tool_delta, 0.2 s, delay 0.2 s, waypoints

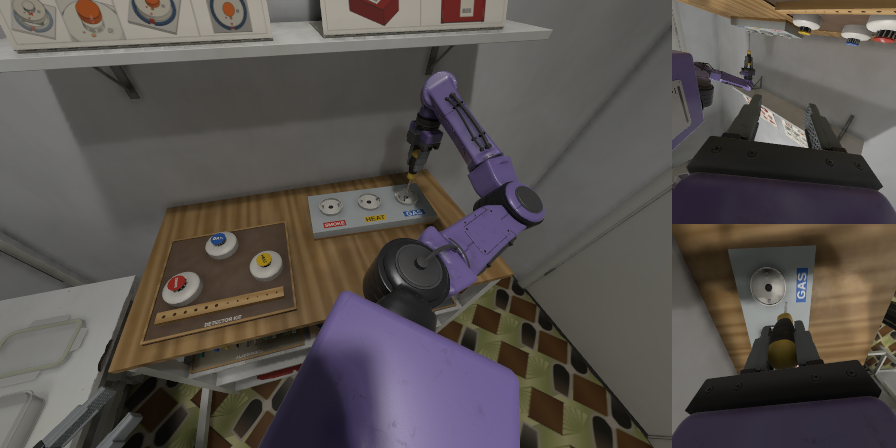R 254 417 616, -1 100 -1, 33 0 -94, 30. L -344 453 10, 46 6 89, -89 1 46, 60. Base. Head -62 49. Camera 646, 0 76 66, 100 0 0

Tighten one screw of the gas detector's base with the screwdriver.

R552485500501501493490 L500500500501501500500 B500500500
